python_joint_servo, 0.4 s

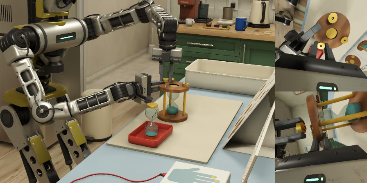R joints 34 8 -41 88 -92 34 35, 502 130 939, 31 95 0, 0 0 -100, 12. L joints 112 16 -112 65 -64 86 157, 541 96 982, -1 0 -100, 92 39 0, 23. Torso joints 349. Base. Camera 1401 -1405 1451, -53 80 -29, 83 56 3
right.servo_j([0.594, 0.142, -0.721, 1.543, -1.598, 0.593, 0.614])
right.gripper.move(0.012)
left.servo_j([1.950, 0.271, -1.949, 1.134, -1.125, 1.501, 2.748])
left.gripper.move(0.023)
torso.move(0.349)
base.move(0.000, 0.000, 0.000)

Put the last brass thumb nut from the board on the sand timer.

right.servo_j([0.591, 0.142, -0.719, 1.543, -1.594, 0.592, 0.609])
right.gripper.move(0.000)
left.servo_j([1.940, 0.273, -1.953, 1.138, -1.127, 1.489, 2.759])
left.gripper.move(0.000)
